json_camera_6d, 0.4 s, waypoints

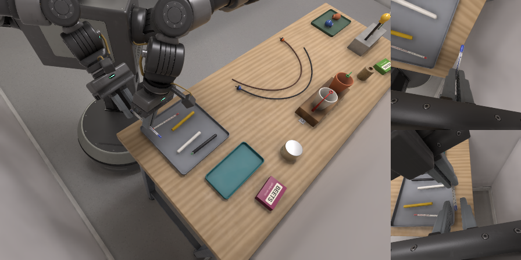R -178 -53 637, 47 79 40, -60 62 -51, 18. L -131 -21 626, -31 64 70, -51 51 -69, 5. Camera 700, 11 -50 -86
{"right": {"position": [-0.178, -0.053, 0.637], "rotation": [0.651, 0.004, -0.759, -0.599, 0.616, -0.511], "gripper": 0.018}, "left": {"position": [-0.131, -0.021, 0.626], "rotation": [0.801, 0.576, -0.165, -0.511, 0.512, -0.691], "gripper": 0.005}}

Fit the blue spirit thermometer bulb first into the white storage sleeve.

{"right": {"position": [-0.178, -0.054, 0.636], "rotation": [0.650, 0.003, -0.760, -0.599, 0.617, -0.510], "gripper": 0.000}, "left": {"position": [-0.131, -0.021, 0.626], "rotation": [0.801, 0.576, -0.165, -0.511, 0.512, -0.691], "gripper": 0.000}}
